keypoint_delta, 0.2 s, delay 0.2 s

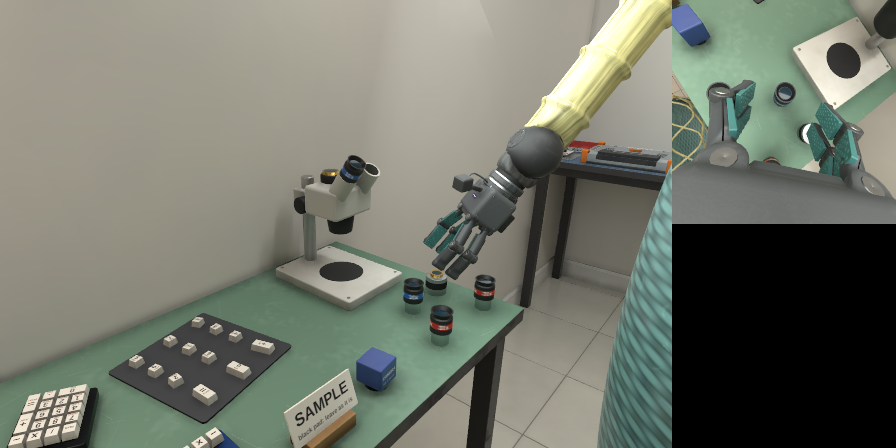R 185 349 757, -59 80 3, 2 -2 100, 78. Camera 465, -1 35 94, 100 2 0

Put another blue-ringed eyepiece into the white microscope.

R498504500501499499501500499
